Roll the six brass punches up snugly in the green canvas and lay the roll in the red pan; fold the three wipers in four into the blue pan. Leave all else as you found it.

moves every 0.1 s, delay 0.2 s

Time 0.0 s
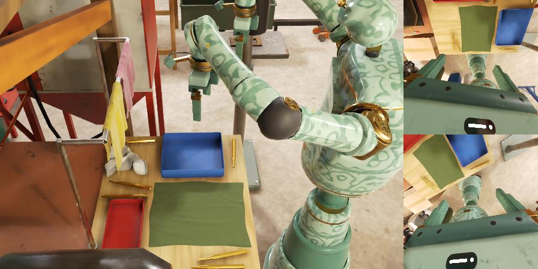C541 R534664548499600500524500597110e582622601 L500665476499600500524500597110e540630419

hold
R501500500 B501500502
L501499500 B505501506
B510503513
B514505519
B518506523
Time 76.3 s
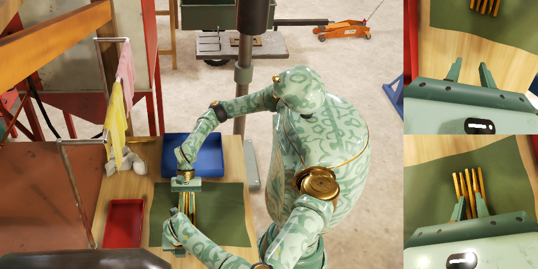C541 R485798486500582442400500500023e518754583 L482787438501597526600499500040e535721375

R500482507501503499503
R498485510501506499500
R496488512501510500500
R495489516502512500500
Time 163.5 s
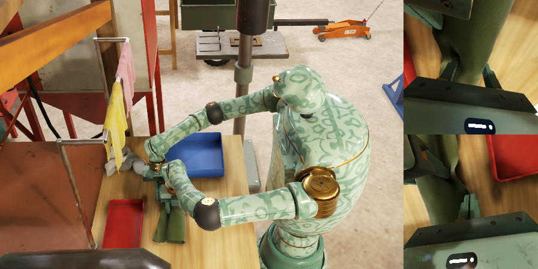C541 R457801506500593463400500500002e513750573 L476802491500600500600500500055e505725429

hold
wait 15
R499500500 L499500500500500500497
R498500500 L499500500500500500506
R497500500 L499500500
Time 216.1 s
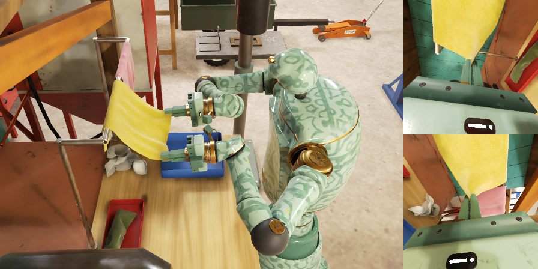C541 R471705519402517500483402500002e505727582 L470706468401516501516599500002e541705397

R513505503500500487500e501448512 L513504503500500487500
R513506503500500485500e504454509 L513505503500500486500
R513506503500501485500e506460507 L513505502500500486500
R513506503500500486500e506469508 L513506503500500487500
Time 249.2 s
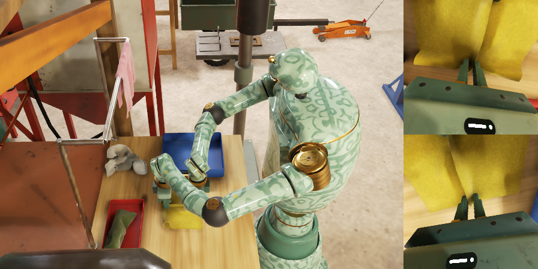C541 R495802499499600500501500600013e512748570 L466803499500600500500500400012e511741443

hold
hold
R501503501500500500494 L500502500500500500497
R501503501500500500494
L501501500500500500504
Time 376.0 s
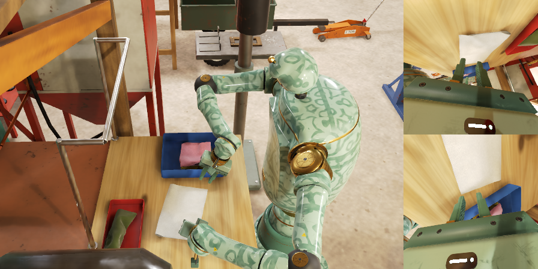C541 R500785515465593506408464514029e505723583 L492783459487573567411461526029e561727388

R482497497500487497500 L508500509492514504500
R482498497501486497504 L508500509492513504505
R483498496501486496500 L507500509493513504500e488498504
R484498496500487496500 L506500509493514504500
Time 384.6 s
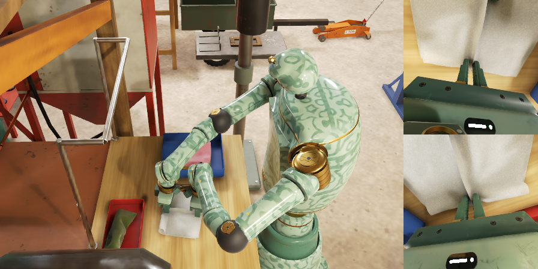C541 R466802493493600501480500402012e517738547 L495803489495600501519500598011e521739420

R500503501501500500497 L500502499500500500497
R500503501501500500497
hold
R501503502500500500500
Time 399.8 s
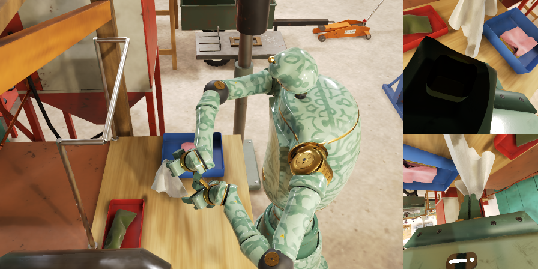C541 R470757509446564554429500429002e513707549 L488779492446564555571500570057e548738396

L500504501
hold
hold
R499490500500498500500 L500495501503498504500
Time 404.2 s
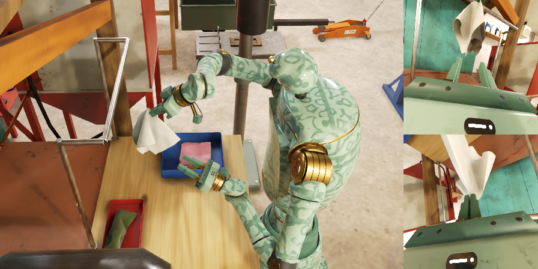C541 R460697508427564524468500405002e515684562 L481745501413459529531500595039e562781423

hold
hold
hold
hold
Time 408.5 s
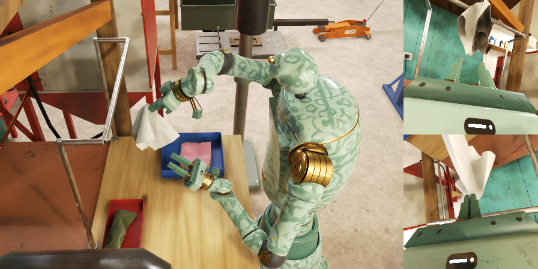C541 R460691508427564524468500405002e517681561 L470743502420442515518500598036e556785434

R501495500 L493498501501497504500
L496499500
hold
hold
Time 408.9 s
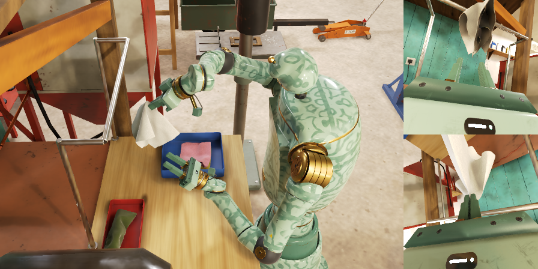C541 R460689508427564524468500405002e518680560 L468743503422438512515500599036e553785438

hold
hold
hold
hold
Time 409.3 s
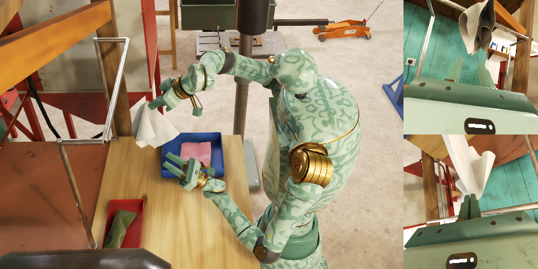C541 R460689508427564524468500405002e518680560 L468743503422438512515500599036e553785438

hold
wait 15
L499496501500499500497
L497493501500499500495
L496492501
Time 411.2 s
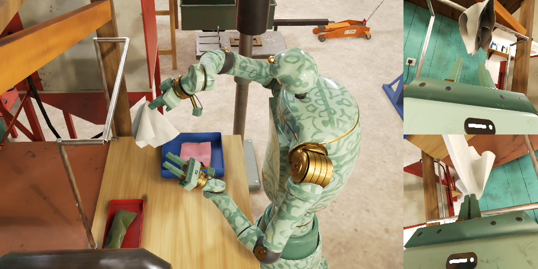C541 R460689508427564524468500405002e518680560 L468743503422438512515500599035e553785438

L496493501
L496493500
L496492500500501500496
L496492501
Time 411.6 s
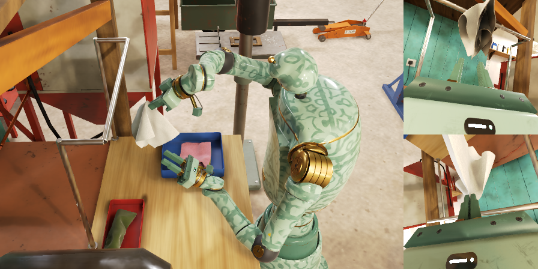C541 R460689508427564524468500405002e518680560 L466740503422438511514500599031e551784439

L496493501
L496492501
L496492501
hold
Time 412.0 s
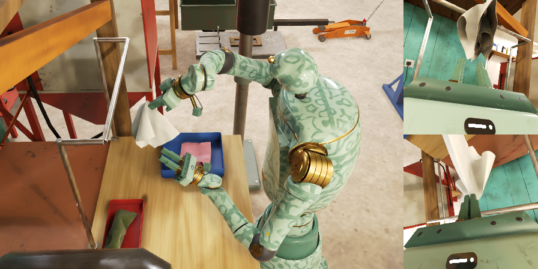C541 R460689508427564524468500405002e518680560 L464736503422438512515500599027e549784439

L500499500500500500497
hold
hold
hold
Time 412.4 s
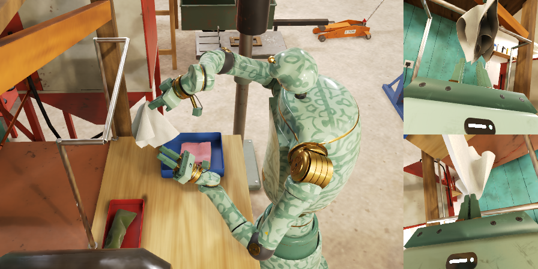C541 R460689508427564524468500405002e518680560 L463735503422438512515500599024e548783440

hold
L499499500
L498498499
L498497499e496497498
L498497500
L497497500
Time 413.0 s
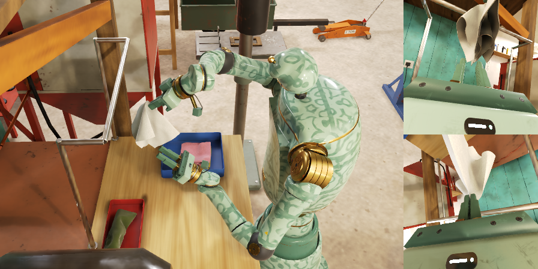C541 R460689508427564524468500405002e518680560 L462734503422438512515500599024e547783439

L496496500
L496495500
L496495501
L495495501
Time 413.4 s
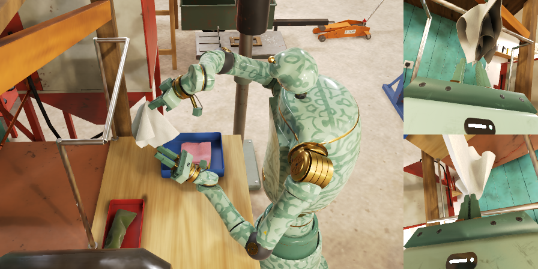C541 R460689508427564524468500405002e518680560 L460733503422438512515500599024e546782440

L494495501
L494495501
L494495501
L497496501
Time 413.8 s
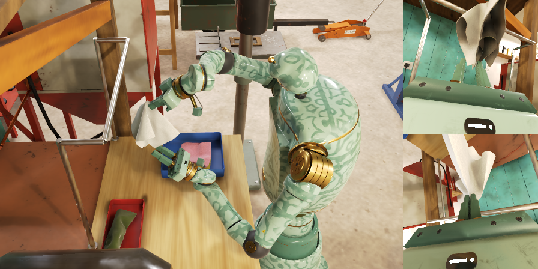C541 R460689508427564524468500405002e518680560 L457731504422438512515500599024e543781441

hold
hold
hold
L500499500500499500496
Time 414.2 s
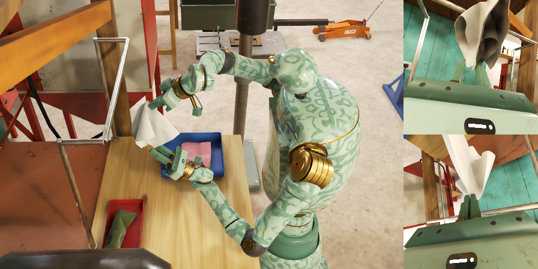C541 R460689508427564524468500405002e518680560 L457730504422438512515500599024e543781441

hold
hold
L501500500
L501500500500500500494
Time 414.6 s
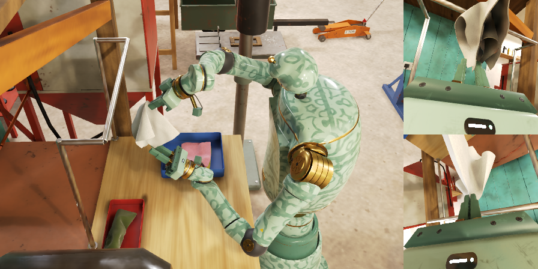C541 R460689508427564524468500405002e518680560 L456730504422438511514500599020e543781442

hold
hold
hold
L501499500500500500495
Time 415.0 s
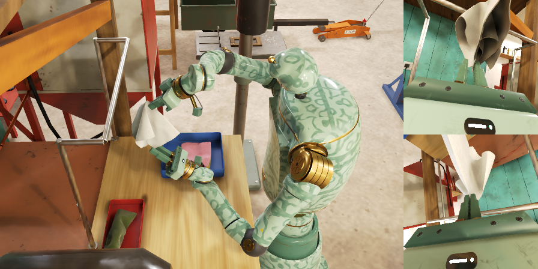C541 R460689508427564524468500405002e518680560 L457730504422439511514500599014e543781442

hold
hold
hold
hold
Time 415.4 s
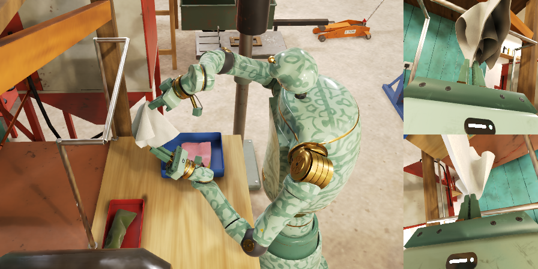C541 R460689508427564524468500405002e518680560 L457730504422439511514500599008e543781442

hold
L500500500500500500503
L500500500500500500503
L501499500500500500496
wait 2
L500500501500500500497
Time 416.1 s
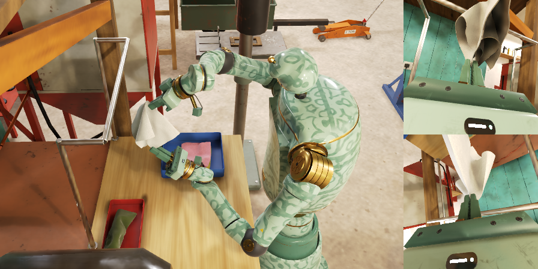C541 R460689508427564524468500405002e518680560 L457730504422439511514500599005e543781442

hold
L501499500500500501505
hold
L500499500500500500495
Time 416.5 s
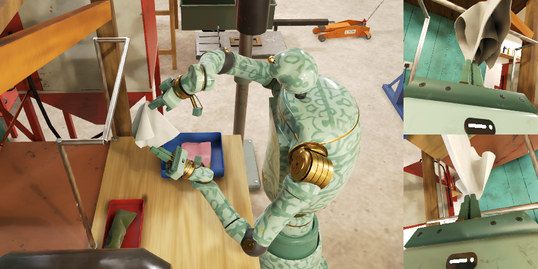C541 R460689508427564524468500405002e518680560 L456730504422439511514500599002e543781442

hold
hold
L501500500
hold
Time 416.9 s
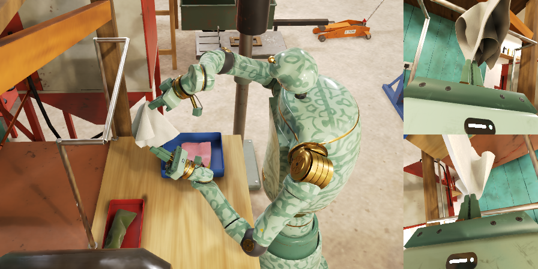C541 R460689508427564524468500405002e518680560 L456730504422438511514500599002e543781442

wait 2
R499505509498500501500 L502496498496499498500
R498511518496500503500 L504492496492497496500
R498514522495500503500 L504491496491495495500
R499514521495500502500 L503491496491495495500
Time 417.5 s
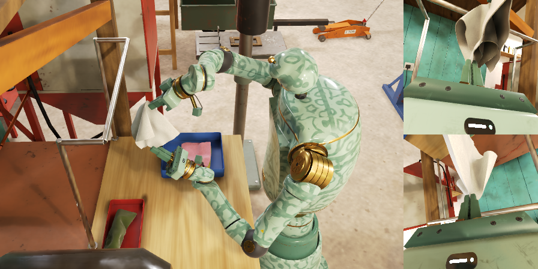C541 R459692513425563522469495405002e515682567 L457728503419442513511507599002e543780440

R500513518495501502500 L503491495491495496500
R500512516495501502500 L504491495491495496500
R499512516495500502500e493512523 L504491495491495495500e494492489
R499511516495500503500e494512522 L503492496491495495500
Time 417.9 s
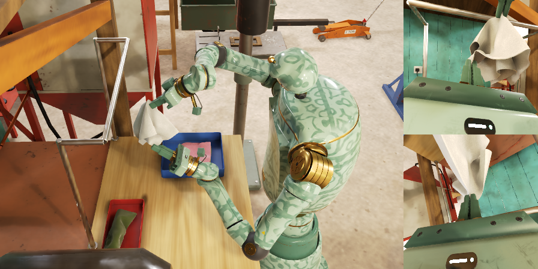C541 R459698520423562518468488406002e511685579 L458725501415449514505518598002e543779437

R500511515495501503500e495512519 L502492497491495495500
R500510513496501503500e497510519 L502492497491496496500
R500509511496501503500e497511515 L502493497491496496500
R500509510495501503510e498511516 L502492498491495495500
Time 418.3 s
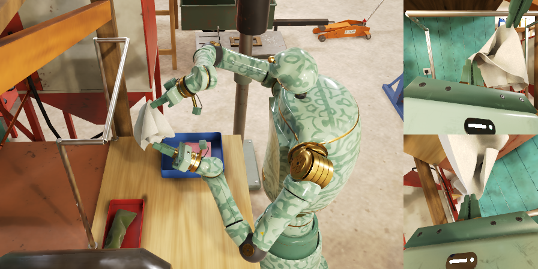C541 R459703528420558514469479408002e509690589 L459721499410458514500533594002e540775433

R500508509492501503509 L502492499488495496500
R501507507490502503512 L502492499485495497500
R502507506489503503500 L501492499485495497500
R503507505488504503514 L501492499485496497500
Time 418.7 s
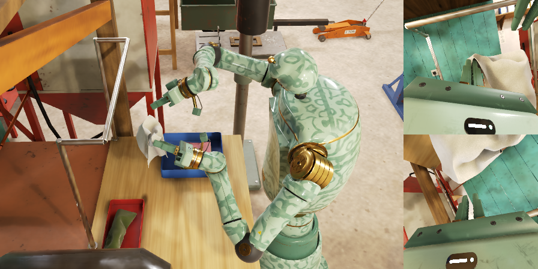C541 R459707531418556509468467411019e509695596 L460718498407466515496549587002e536771431

R503507505488504503500 L501492499484496498500
R503506505489503504512 L501493499484495498500
R504506505489503504500 L501493499484495497500
R504507505488503503500 L501492499484496497500
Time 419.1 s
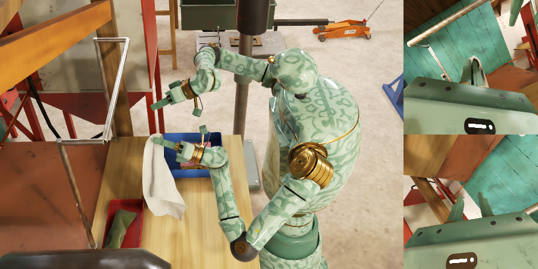C541 R460710533415553503466450420045e509699602 L460715498405473515492568572002e531765429

R504508505487502501500 L501492499484496497500e489484496
R505509504487501500500 L501493499485495497500e489484498
R505509505487501500500 L501493499485495498500e490486500
R505509505486501500500 L501493499484496498500
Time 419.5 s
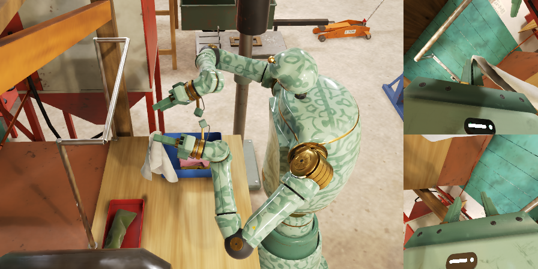C541 R461714535414550496465435433045e509705608 L460712497403480515491584553002e527759428

R505510505486501500500 L501493499484496497500
R506510506487501500500 L501493499484495497500
R506510506487501500500 L501493500485495497500
R506510506486502500500 L501494500485496497500
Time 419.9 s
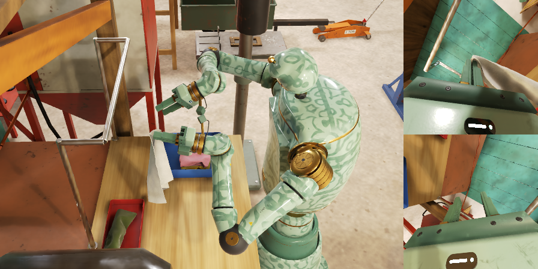C541 R463718537413548487464422449045e511712614 L461709497402487512491595530002e522753428

R507510505486502500500 L501494499484496497500
R507510504486501500500 L501494498484495498500
R506510505486501500500 L501495499485495498500
R507510505486501500500 L501495500485496497500e491488505
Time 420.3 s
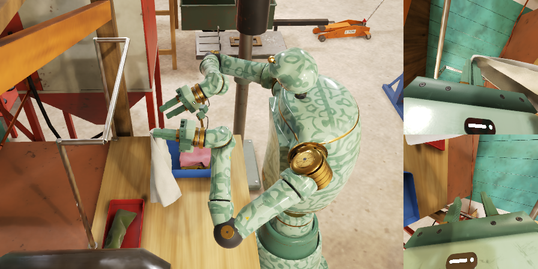C541 R466723540413544479464413468045e514720621 L461707496400493507494600506002e519749431

R507510504487501500500 L501495499484497497500
R507510503487501500500 L501496499484499497500
R507510502486501500500 L501496500485499497500
R507510502486501500500 L501495500485499498500
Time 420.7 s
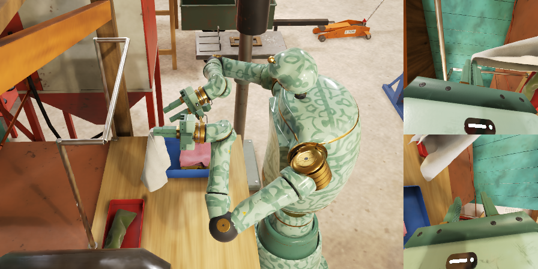C541 R469727542412539472463408487045e518728626 L461705496400499504498598481002e515744432

R506509502486501500500 L501496500485500498500
R506509500486500499500 L501496499485500497500
R507510499486500497500 L501496499485499497500
R507510498487499495497 L501496500485499498500
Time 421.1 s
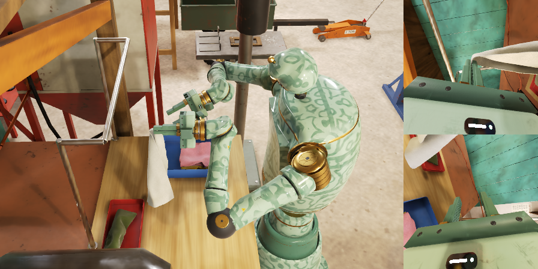C541 R471732542412532465463408508045e523736631 L461703496400503503502591459002e514739432

R507510499487499494500 L501496500485500498500
R507510499486499493500 L501496499485500497500
R507509498486499493500 L501496499485499497500e497486500
R507509497486499493500 L501496500485499498500
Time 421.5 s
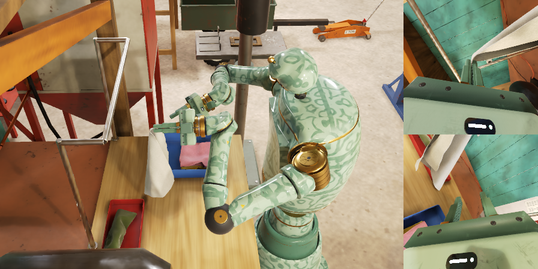C541 R474736541415531457455415527042e528742634 L462702496400507501505579439002e512734432

R507510497486499493500 L502496500485499498500
R507510498486499493497 L502497500485500497500
R507509498486499494500 L501497500485500497500
R507509497486499494500 L501497500485499497500
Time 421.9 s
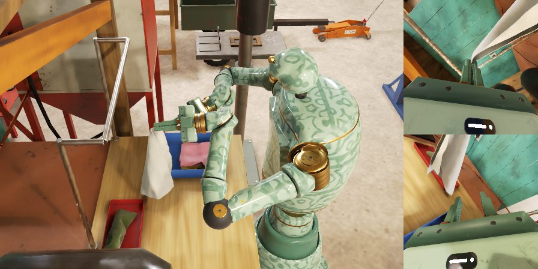C541 R478741540420530448445430546039e534747636 L462700496401511498509560420002e511729433

R507509496487499493500 L501497499485499498500
R506509496487499493500 L501497499485500498500
R506508496486499493500 L501498499485500497500
R507508496486499494497 L501498500486499498500
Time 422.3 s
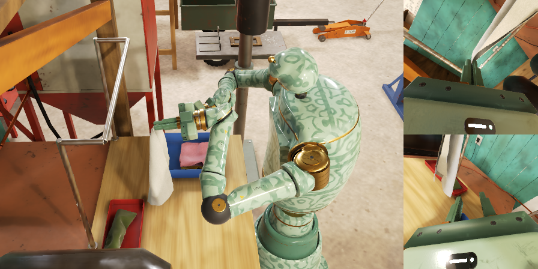C541 R480745539423526442439445557039e539752638 L462699496401513494511542410002e510724434

R507508495486499494500 L501498500491499499500
R507508495486499493500
R507508494486499493500
R507508494486499494500 L500500500
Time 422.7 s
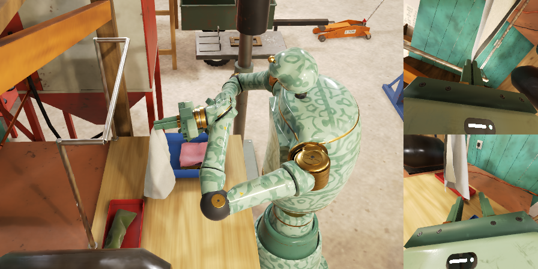C541 R483749537426521436433465565036e545758638 L462699496401514491512529405002e509722435

R507508494486499494500
R506508494486499493500
R506508493486499493497
R506507493487499494500
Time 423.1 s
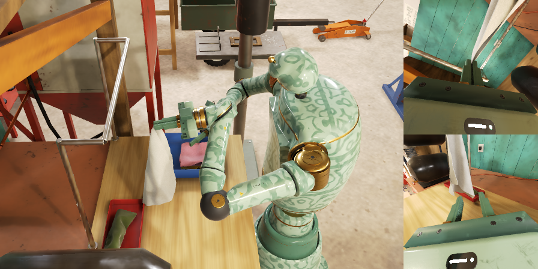C541 R485753534429513430429490570036e552766636 L462699496401514492512529405002e509722435

R504504496492499497500
R502501499
R501500500500500500500
hold
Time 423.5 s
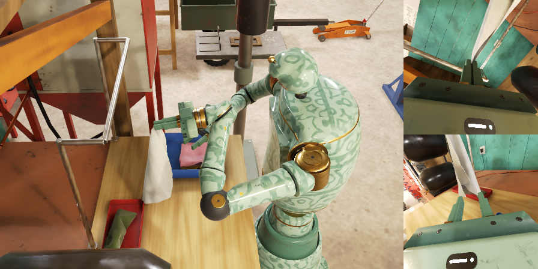C541 R487755532431508428428500570033e556770634 L462699496401514492512529405002e509722435

hold
hold
hold
hold
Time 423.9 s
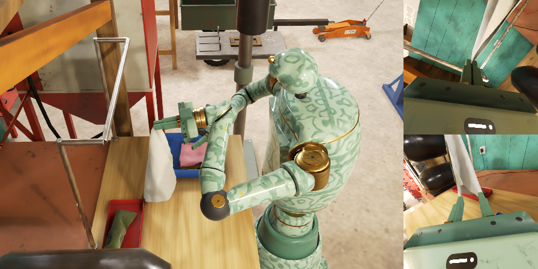C541 R487755532431508428428500570033e556770634 L462699496401514492512529405002e509722435

hold
hold
hold
hold
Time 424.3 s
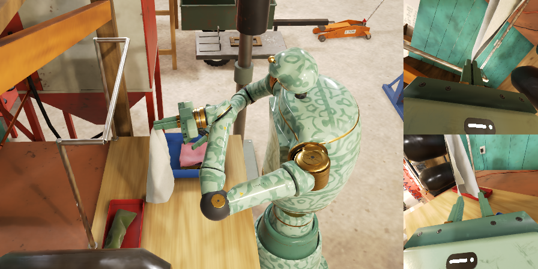C541 R487755532431508428428500570033e556770634 L462699496401514492512529405002e509722435

hold
hold
hold
hold
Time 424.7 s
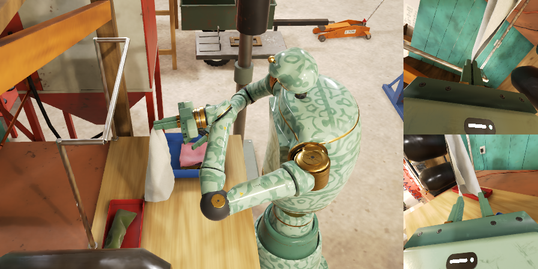C541 R487755532431508428428500570033e556770634 L462699496401514492512529405002e509722435

hold
hold
hold
hold
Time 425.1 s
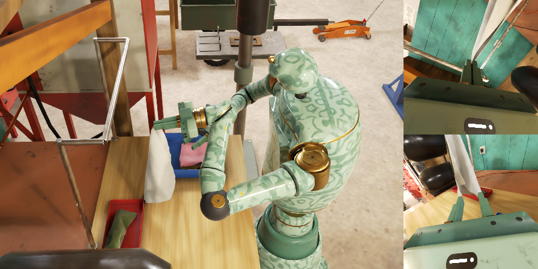C541 R487755532431508428428500570033e556770634 L462699496401514492512529405002e509722435

hold
hold
hold
hold
